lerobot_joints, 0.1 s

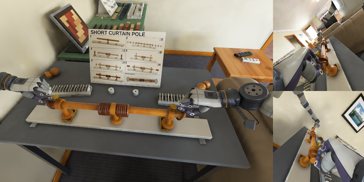R joints 74 68 -91 111 149 -39 -83, 454 -142 121, 6 51 -86, 9 85 51, 0, tips 18 36 106, 19 54 108, 6 45 62, -10 43 56, -22 42 51. L joints 57 79 -69 76 156 -83 -102, 456 407 121, 5 -51 -86, -8 86 -51, 0, tips 18 -36 106, 19 -54 108, 6 -45 63, -10 -43 56, -22 -42 51. Torso joints 627. Base. Camera 130 8 559, 69 7 -72, 10 -100 0
{"right_j1.pos": 73.9, "right_j2.pos": 68.2, "right_j3.pos": -90.6, "right_j4.pos": 110.7, "right_j5.pos": 148.8, "right_j6.pos": -39.0, "right_j7.pos": -82.6, "right_grip.pos": 0, "right_thumb_x.pos": 17.8, "right_thumb_y.pos": 35.7, "right_thumb_z.pos": 105.9, "right_index_x.pos": 19.0, "right_index_y.pos": 53.5, "right_index_z.pos": 108.0, "right_middle_x.pos": 6.2, "right_middle_y.pos": 45.1, "right_middle_z.pos": 62.3, "right_ring_x.pos": -10.0, "right_ring_y.pos": 42.9, "right_ring_z.pos": 55.9, "right_little_x.pos": -21.9, "right_little_y.pos": 42.0, "right_little_z.pos": 50.8, "left_j1.pos": 56.8, "left_j2.pos": 79.3, "left_j3.pos": -69.3, "left_j4.pos": 76.1, "left_j5.pos": 155.7, "left_j6.pos": -83.4, "left_j7.pos": -101.6, "left_grip.pos": 0, "left_thumb_x.pos": 17.8, "left_thumb_y.pos": -36.4, "left_thumb_z.pos": 105.9, "left_index_x.pos": 18.8, "left_index_y.pos": -54.1, "left_index_z.pos": 108.0, "left_middle_x.pos": 6.4, "left_middle_y.pos": -44.6, "left_middle_z.pos": 62.7, "left_ring_x.pos": -9.8, "left_ring_y.pos": -42.8, "left_ring_z.pos": 56.1, "left_little_x.pos": -21.6, "left_little_y.pos": -41.7, "left_little_z.pos": 50.7, "t1.pos": 627.2, "forward.pos": 0.0, "left.pos": 0.0, "turn_left.pos": 0.0}

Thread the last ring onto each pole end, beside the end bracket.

{"right_j1.pos": 73.5, "right_j2.pos": 68.2, "right_j3.pos": -90.4, "right_j4.pos": 110.5, "right_j5.pos": 149.3, "right_j6.pos": -39.2, "right_j7.pos": -83.0, "right_grip.pos": 2, "right_thumb_x.pos": 17.8, "right_thumb_y.pos": 31.8, "right_thumb_z.pos": 106.9, "right_index_x.pos": 19.0, "right_index_y.pos": 56.5, "right_index_z.pos": 108.0, "right_middle_x.pos": 6.2, "right_middle_y.pos": 44.3, "right_middle_z.pos": 62.9, "right_ring_x.pos": -10.0, "right_ring_y.pos": 41.5, "right_ring_z.pos": 55.9, "right_little_x.pos": -21.2, "right_little_y.pos": 41.2, "right_little_z.pos": 51.4, "left_j1.pos": 56.7, "left_j2.pos": 79.4, "left_j3.pos": -69.3, "left_j4.pos": 76.2, "left_j5.pos": 155.8, "left_j6.pos": -83.5, "left_j7.pos": -101.7, "left_grip.pos": 0, "left_thumb_x.pos": 17.8, "left_thumb_y.pos": -33.4, "left_thumb_z.pos": 106.9, "left_index_x.pos": 18.8, "left_index_y.pos": -57.1, "left_index_z.pos": 108.0, "left_middle_x.pos": 6.4, "left_middle_y.pos": -44.6, "left_middle_z.pos": 62.6, "left_ring_x.pos": -9.9, "left_ring_y.pos": -41.3, "left_ring_z.pos": 56.0, "left_little_x.pos": -21.3, "left_little_y.pos": -41.7, "left_little_z.pos": 50.6, "t1.pos": 627.2, "forward.pos": -0.1, "left.pos": 0.0, "turn_left.pos": 0.0}
